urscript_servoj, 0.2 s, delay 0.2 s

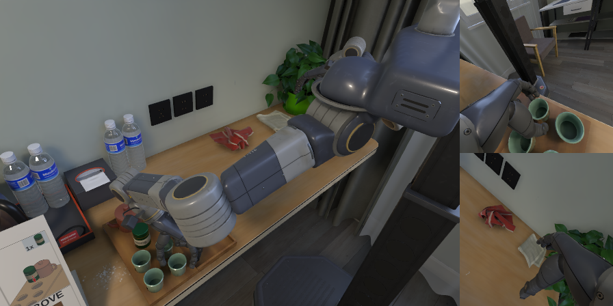R joints 82 43 -66 129 44 -97 17, 395 -293 983, 0 0 -100, 100 1 0, 96, tips 15 -12 123, 21 106 124, 4 106 125, -13 107 122, -28 104 102. L joints 72 73 -113 63 96 -102 -134, 282 467 797, -24 23 -94, 70 71 0, 59, tips 15 -9 124, 24 -84 125, 6 -83 125, -10 -40 64, -22 -40 57. Torso joints 586. Base. Camera -76 690 1472, 53 -59 -61, -72 -69 4
servoj([1.4326, 0.7573, -1.1581, 2.2445, 0.7683, -1.6949, 0.3010]) # right
rq_move(0) # right
set_thumb([0.015, -0.012, 0.123]) # right
set_index([0.021, 0.106, 0.124]) # right
set_middle([0.004, 0.106, 0.125]) # right
set_ring([-0.013, 0.107, 0.122]) # right
set_little([-0.028, 0.104, 0.102]) # right
servoj([1.2498, 1.2745, -1.9731, 1.0946, 1.6738, -1.7811, -2.3345]) # left
rq_move(97) # left
set_thumb([0.015, -0.009, 0.124]) # left
set_index([0.024, -0.084, 0.125]) # left
set_middle([0.006, -0.083, 0.125]) # left
set_ring([-0.010, -0.040, 0.064]) # left
set_little([-0.022, -0.040, 0.057]) # left
set_torso([0.586])
set_base([0.000, 0.000, 0.0000])

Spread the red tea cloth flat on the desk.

servoj([1.3050, 0.8244, -1.1233, 2.1053, 0.8687, -1.5973, 0.1760]) # right
servoj([1.2397, 1.3791, -1.9385, 1.2024, 1.8050, -1.8089, -2.2417]) # left
rq_move(98) # left
set_thumb([0.015, -0.010, 0.124]) # left
set_ring([-0.010, -0.040, 0.065]) # left
set_little([-0.021, -0.040, 0.059]) # left
set_base([0.000, 0.000, -0.0002])
